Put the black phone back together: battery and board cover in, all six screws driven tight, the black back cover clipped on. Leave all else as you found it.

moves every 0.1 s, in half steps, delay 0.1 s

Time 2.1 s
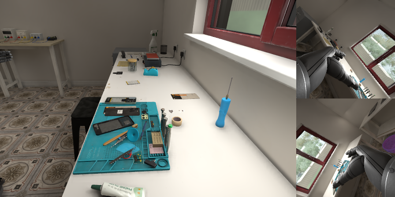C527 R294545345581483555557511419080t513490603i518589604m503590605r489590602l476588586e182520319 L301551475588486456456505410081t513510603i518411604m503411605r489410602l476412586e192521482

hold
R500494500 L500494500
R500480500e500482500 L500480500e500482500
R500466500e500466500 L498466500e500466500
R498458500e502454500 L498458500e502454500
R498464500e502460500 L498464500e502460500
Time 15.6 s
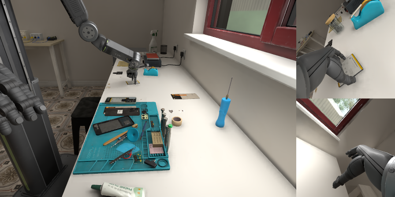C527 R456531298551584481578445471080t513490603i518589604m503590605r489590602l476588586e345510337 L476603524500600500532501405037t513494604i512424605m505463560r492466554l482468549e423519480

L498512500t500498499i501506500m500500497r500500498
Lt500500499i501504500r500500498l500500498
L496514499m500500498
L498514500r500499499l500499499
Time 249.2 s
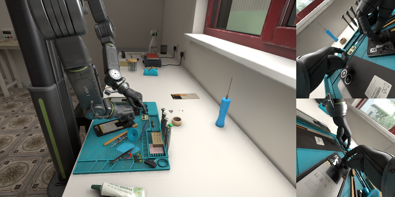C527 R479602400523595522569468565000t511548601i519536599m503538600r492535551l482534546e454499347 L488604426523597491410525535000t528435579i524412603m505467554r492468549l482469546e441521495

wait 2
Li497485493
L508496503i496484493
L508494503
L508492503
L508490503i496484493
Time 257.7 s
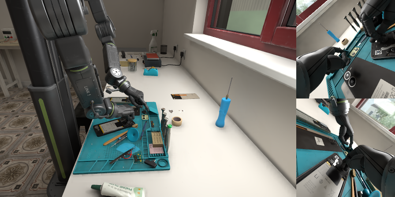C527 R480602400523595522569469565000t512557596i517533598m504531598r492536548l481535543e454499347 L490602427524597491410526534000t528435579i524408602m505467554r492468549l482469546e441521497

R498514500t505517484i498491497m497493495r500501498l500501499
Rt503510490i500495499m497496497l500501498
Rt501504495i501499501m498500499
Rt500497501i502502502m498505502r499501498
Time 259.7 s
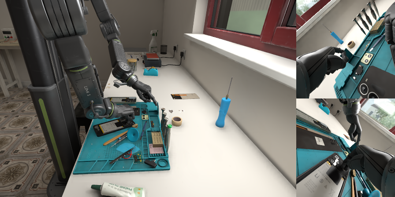C527 R480602400523595522569469565000t512557595i517532598m504533597r491535549l482534545e454499347 L501595428524597491410526534000t528435579i524407602m505467554r492468549l482469546e448519500

L502494500
Rt506521481 L489488502
Rt506519481i498490495m498490493r500500499l500500499 L479476505
Rt504514487i499494498m498494495r500501498l500501498 L474466510
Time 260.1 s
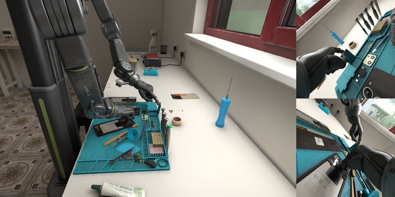C527 R480602400523595522569469565000t512556595i517532599m504532598r491536548l481535543e454499347 L501594428524597491410526534000t528435579i524407602m505467554r492468549l482469546e447519502

Rt503507493i500498501m498497498 L475458516
Rt501501499i502501502m499500499r500501498 L482454522
R498514500t499494504i503505503m498505502r500501498l500501499 L488458522
Rt497487509i505509504m498510505l500501499 L495468519
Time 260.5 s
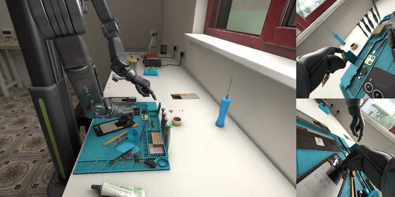C527 R480602400523595522569469565000t514555595i517532600m504532597r492537546l481536541e454499347 L497587431524597491410526534000t528435579i524407602m505467554r492468549l482469546e446519509

Rt496484510i505510504m497510505r500500501l501499501 L496480514
Rt498486508r500499503l501498503
Ri505509504m498505502r500498504l501498504
Ri505509504r500498504
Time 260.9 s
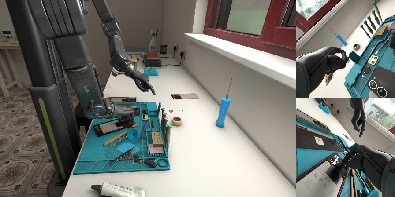C527 R480602400523595522569469565000t511550601i518534599m503538600r492536547l482535542e454499347 L497584433524597491410526534000t528435579i524407602m505467554r492468549l482469546e446518512

Rl501499502
Ri505508504m499504502
R498514502t498490503l500499501
Rt499495502i504506504m499502502r500500501l500500501
Rt502512491i501499501m499494498
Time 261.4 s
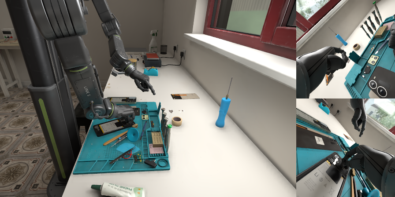C527 R480602400523595522569468565000t511549601i518535598m503538599r492535550l482534545e454499347 L497584433524597491410526534000t528435579i524407602m505467554r492468549l482469546e446518512

Rt506526477i499492498m498487493r500501500
Rt506528472i498490497m498484491r500501498l500501498
Rt504525475i498490496m497487492
R498514500t505522479i498488495m498490494r500500498 L504500499
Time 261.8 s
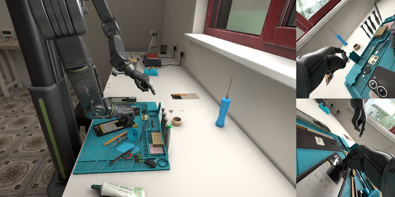C527 R480602400523595522569469565000t512556596i517533598m504532597r492535549l482535544e454499347 L497584433524597491410526534000t528435579i524407602m505467554r492468549l482469546e446518512

Ri497488494r500501498l500500499 L515500492501500504500
Rt507522480 L530500487505500509500
Rt506521481i498489494m498492494r499501498l500501499 L548502477505500517500
Rt504516488i499493496m498495496r499501498l500501498 L559506475507500519500
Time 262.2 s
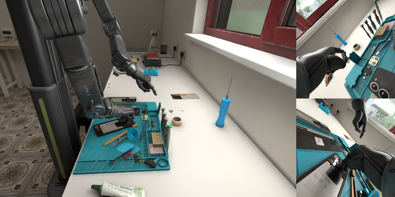C527 R480602400523595522569469565000t512555596i517532599m504531597r492536547l482535543e454499347 L500584431520598493409522535000t528435579i524407602m505467554r492468549l482469546e449518510

R498514500t502510495i501496498m498499499 L552516480506500515500
Rt500504501i502500500m499501500r500501498 L540526488
Rt499496503i504503501m498506503r500501498l500501499 L523534496501500504500
Rt497488506i506507502m498510504l500501499 L511538498
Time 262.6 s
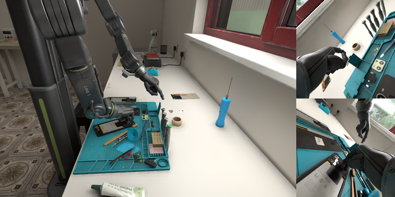C527 R480602400523595522569469565000t514555599i518534598m504533598r491537545l481536541e454499347 L507588428514599495407514535000t528435579i524407602m505467554r492468549l482469546e454516503

Rt495483506i505508504m497510504r500499501l501499501 L502534500
Rt497486506i505506504m497509504r500498504l501498503 L494530501
R497512504l501498504 L480520499
Rt500504498i502501502m498500501r500499504 L470514499498500498500
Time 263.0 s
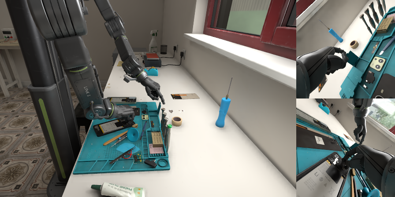C527 R480602400523595522569469565000t511550601i518535598m503538598r491535548l482534544e454499347 L507593428513599495407514535000t528435579i524407602m505467554r492468549l482469546e453516500

Rt503520485i500494499m498491496 L464506498
Rt507530472i498489496m498486492r500501500 L464504498499500496500
Rt507525475i498488496r500501498l500501499 L464506498
R498514500t506521479i498488495m497489494l500501498 L464510498499500496500
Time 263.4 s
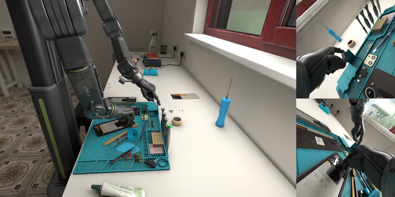C527 R480602400523595522569469565000t512557596i517533597m504533597r492536549l482534545e454499347 L501594428515599494408516535000t528435579i524407602m505467554r492468549l482469546e450518501

Rt506521480m498490494r500500498 L464514496e484508501
Rm498490494 L466516497
R496514499t506521480 L468518497500500498500
Rt506520481i498490495r500501499l500500499 L470522497498500498500
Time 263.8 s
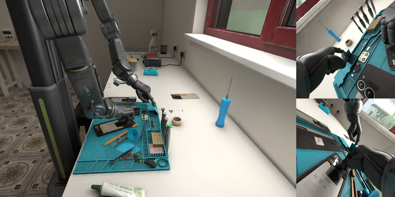C527 R480602400523595522569469565000t512556596i517532598m504532598r492536547l482535543e454499347 L496596428516598494408517535000t528435579i524407602m505467554r492468549l482469546e447519501

Rt504514487i499494498m498494495r500501498l500501498 L474524498499500496500
Rt503508493i500498501m498498498 L480524499
Rt501501499i502501503m499501500r500501498 L484524499
R498514500t499494504i503505504m498506503r500501498l500501499 L486524500498500498500
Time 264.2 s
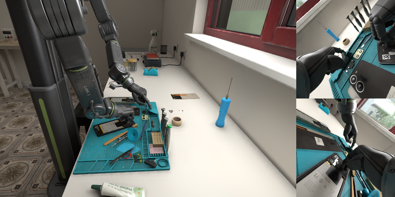C527 R479602400523595522569469565000t513555595i517532599m503531597r492537546l481536541e454499347 L492600427518598493408519535000t528435579i524407602m505467554r492468549l482469546e444520499

Rt497487508i505509504m498510505l500501499 L490522498
R497514504t496485509i505509503m497511505r500500501l500499501 L494518499498500498500
Rr500499503l501498503 L498512502500500498500
Rm498505502r500499504l501498504
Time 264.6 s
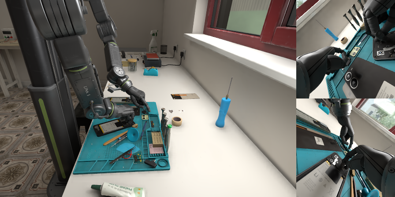C527 R480602400523595522569469565000t511550601i518534599m503538600r492536546l481535542e454499347 L491603427519598493408521535000t528435579i524407602m505467554r492468549l482469546e443520497

Rt498490503i505508504r500499504
Rr500499503l501499502
R497512504t498490503i505508504 Li501502500
Rm499504502l500499501
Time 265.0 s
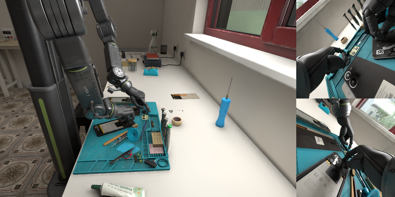C527 R480602400523595521569469565000t511549601i518534598m503538599r492535550l482534545e454499347 L491603427520598493409521535000t528435579i524406601m505467554r492468549l482469546e443520496

R497514504l500500501 L500506500i501501500
L500512500i500502500
L498516500i500502501
Rt499495502i504506504m499502502 L500518500
Rt502513492i501498502m499493498 L500518500i500503501
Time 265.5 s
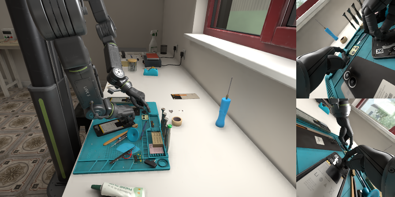C527 R480602400523595521569468565000t511549601i518535598m503539599r492535550l482534546e454500347 L491604427520598492409521535000t528435579i525405600m505467554r492468549l482469546e442520495

Rt505527478i499492498m499487493l500500499 L500516502i500504502
Rt506529472i498490496m498484490r499501498l500501498 Li500504502
Rt504527474i498490496m497487492 L502514502i500507503
Rt506524477i498488495l500501498 L504514501i500509504
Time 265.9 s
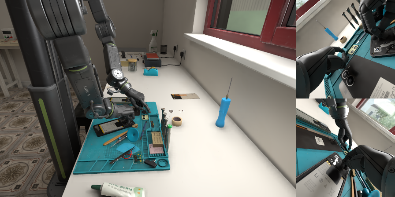C527 R479602400523595521569468565000t512555596i517533598m504532597r492535549l482534545e454499347 L491605427521597492409523534000t528435579i524402599m505467554r492468549l482469546e442520494

Rt507522479i497488494r500500498 L504516501i500511504
Rm498491494 L504516501i500511505
R498516500t505519485i498490495m498494496r500501498l500501498 Li500512505
Rt503514491i500494497m498497498r500501498 Li500513505
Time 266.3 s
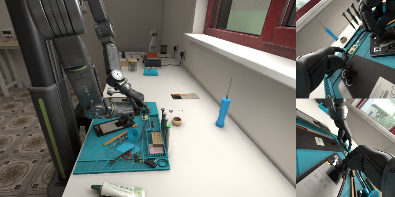C527 R480602400523595522569468565000t512555596i517532599m504531597r491536547l482535543e454499347 L491606427522597491409524534000t528435579i524402599m505467554r492468549l482469546e442520493

R498514500t501507497i501497498m498500499 Li500514505
Rt500501502i503501500m498505502r500501498l500501499 Li500515505
Rt499492505i505504501m498508504r500501498l500501499 Li500516506
Rt498485507i506507502m498511505r500501499l500500499 Li500516506
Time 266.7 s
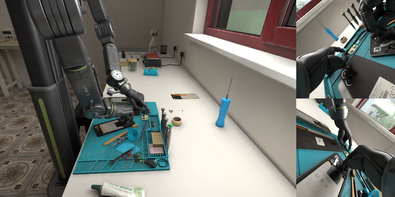C527 R479602400523595521569469565000t511555598i517534599m504533597r491537545l481536541e454499347 L491606427523597491409524534000t528435579i524403599m505467554r492468549l482469546e442520493

R500514502t498485506i505507503r500499502l501498502 Li499517506
Rt498488504r500499504l501498503 Li500516505
R500514502t500496500i503503503m499503503r500498504l501498504 Li500517505
Rt502514491i500497501m499495499r500499503 Li500518506
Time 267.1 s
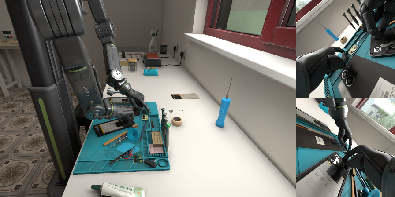C527 R479602400523595521569468565000t511550601i519535598m503537598r492536548l482535543e454500347 L491605427523597491409525534000t528435579i524403600m505467554r492468549l482469546e442520493

Rt506527477i498490497m498488494r500500501
Rt506527475i497489496m497486492r500501499l500500499
Rt504525476m497488493l500501499 Li499519506
Rt505522479i497488495m498490494r500501498 Li499520506
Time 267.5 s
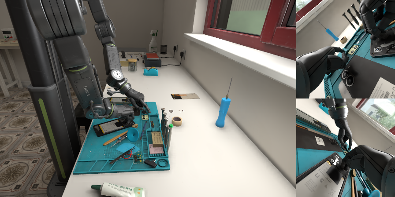C527 R479602400523595521569468565000t513556596i517533598m504532597r492536549l482534544e454500347 L491605427523597491409525534000t528435579i525403600m505467554r492468549l482469546e442520493

Rl500501499 Li499521506
L502510502i499521506
Rt506520481i498490495m498492494r500500498l500501499 L502496502i499522506
R500516500t504514488i499494498m498496497r500501498l500501498 L496486510
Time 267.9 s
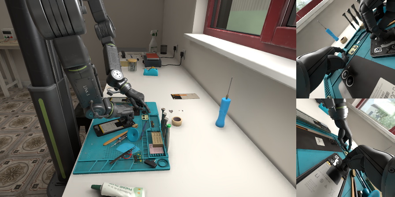C527 R479602400523595522569469565000t512556596i517532599m504531598r492536547l482535543e454499347 L491605427523597491409524534000t528435579i525405601m505467554r492468549l482469546e442520494

Rt503507493i500498501m498499499 L488482522i499521505
R500514498t501501499i502502502m499504501r500501498 L478484539504500503500i498518504
Rt499494504i503505503m498507503l500501499 L469490554502500500500i497515502
R498514502t497486508i504509504m498510504r499501498 L472498552i499496499
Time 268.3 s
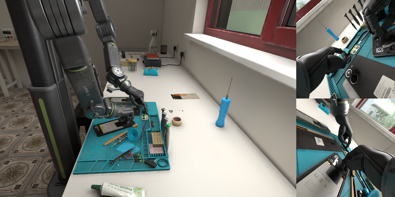C527 R479602400523595522569469565000t513554596i518533599m504532597r492537545l481536541e454499346 L489602430521598492409522535000t528435579i524424606m505467554r492468549l482469546e440521502

Rt498486508i505509504m497509504r499500501l500499501 L480510539i500487497
Rr500499503l501498503 L488514522i501483496
Rm499504502r500498504l501498504 L496512510i501488497
Rr500499504l501498503
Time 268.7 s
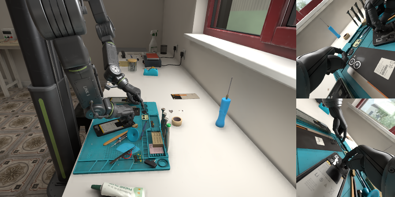C527 R479602400523595522569469565000t511550600i518534599m503539600r491536547l481535543e454499347 L486603436521598493409522535000t528435579i524412603m505467554r492468549l482469546e438522507

R500514502t498490504r500499503l501499502
Ri505508504
Rl500500501
Rm500503502l500500501
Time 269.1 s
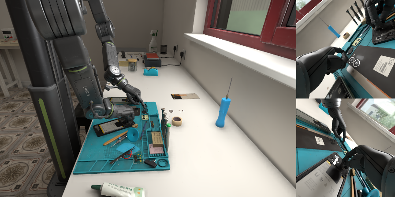C527 R479602400523595522569469565000t511549601i518534598m503539600r492535550l482534545e454499347 L486604437521598493409522535000t528435579i524408602m505467554r492468549l482469546e438522507

Rt499499500i503505504m500499501
Rt502516488i500498500m499491496
Rt506528473i498491497m499484491r500500499l500500499
Rt506527473i498490496m498483490r500501498l500501498
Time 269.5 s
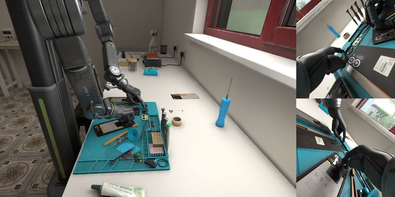C527 R480602400523595522569468565000t515555597i518534598m505535599r492535550l482534546e454499347 L486604437521598493409522535000t528435579i524408602m505467554r492468549l482469546e438522507

R498514502t504523477i498490496m497487492
Rt505519482i498489495r500501498l500501498 L500502500500500498500
Rt506520482i497489494m498491494r500501498 L502506500499500496500
Ri497489494 L502512500497500493500
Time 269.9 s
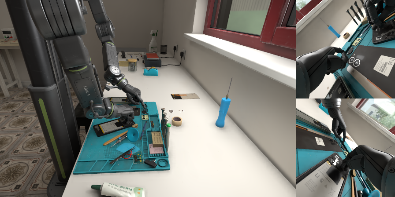C527 R479602400523595522569469565000t512557595i517532598m504531597r492536548l481535543e454499347 L486604437522597492409523534000t528435579i524408602m505467554r492468549l482469546e438522506

Rt505518484i498491496m498493495r500501498l500501499 L502514500
Rt504512489i499495499m498496497l500501498 L502514498497502495500
R498514500t502506495i500499502m498499499r500501498 L504510499
Rt501499499i502503504m499504502 L506508499
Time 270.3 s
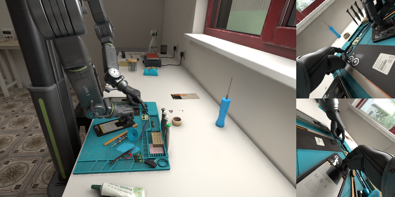C527 R479602400523595522569469565000t513556595i517532599m504531597r492537546l481536542e454499347 L486606437524597491410526535000t528435579i524408602m505467554r492468549l482469546e438522504

R500514500t499492504i503506504m498507503r499501498l500501499 L506504501500500500500
Rt497485508i504510505m498511505
R500514502t499485507i505510504r500500501l501499501
Rt499486507i505510504r500499503l501498503 Li500499499
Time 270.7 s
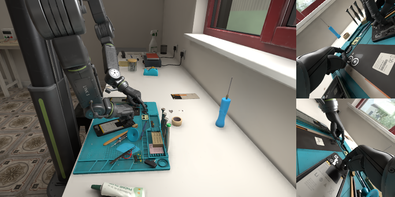C527 R479602400523595522569469565000t511551597i518533601m503536599r491537545l481537541e454499346 L487606437525596491410526535000t528435579i524408602m505467554r492468549l482469546e438522504

Rt499487506r500498504l501498504
Rt498487506r500498504
Rt498488506i505510504l501499502 L502502500
Li500500501
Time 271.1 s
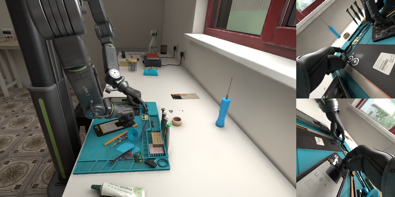C527 R479602400523595522569469565000t511551598i518534600m503538600r492535550l482534545e454499346 L487607437524597491410526535000t528435579i524407601m505467554r492468549l482469546e438522504

R499514504t497488506i506510504r500500501 L504502501i500501500
Rl500500501 L506502501i499500500
hold
Li500499500
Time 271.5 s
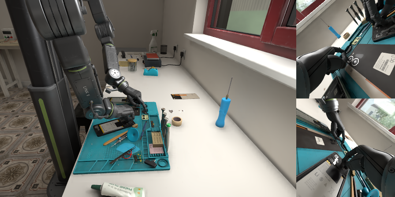C527 R479602400523595521569469565000t511549600i518534599m503538600r492535551l482534546e454499347 L487607437525596490410526535000t528435579i524409602m505467554r492468549l482469546e439522504

R499514504
hold
Rt497490504m499504502 L506500501i499498499
Ri506509505 L506498501
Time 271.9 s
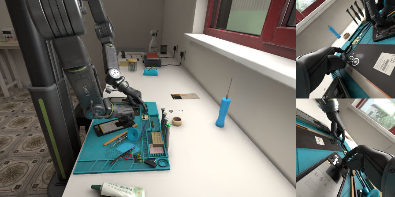C527 R479602400523595521569468565000t511549600i518534599m503538600r492535551l482534546e454499347 L487606437525596490410527535000t528435579i525409602m505467554r492468549l482469546e439522504

L506496501
L506494501
Rm500503502 L506494503
Rt496490503 L506492503i499495498
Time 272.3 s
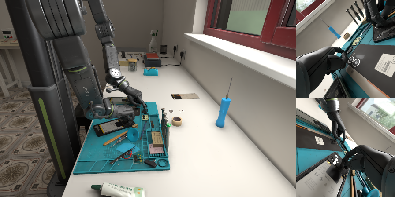C527 R479602400523595522569469565000t512548601i518534599m503538600r492535551l482534546e454499347 L488606436524597491410526535000t528435579i525411603m505467554r492468549l482469546e439522504

L504492503i499494498
Li498493498
Ri507509505 Li498492498
Rt495491504
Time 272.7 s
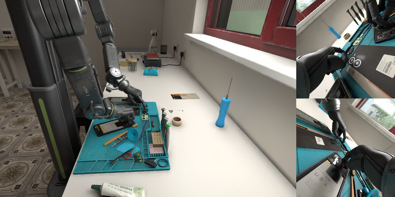C527 R479602400523595522569469565000t512548600i518534599m503538600r492535551l482534546e454499347 L488605437524597491410526535000t528435579i525412603m505467554r492468549l482469546e439522505

Ri507508505
Li497493497
Rt497501498i505504504m499499500 Li497492497
Rt501518486i501498501m499491496 L506496501
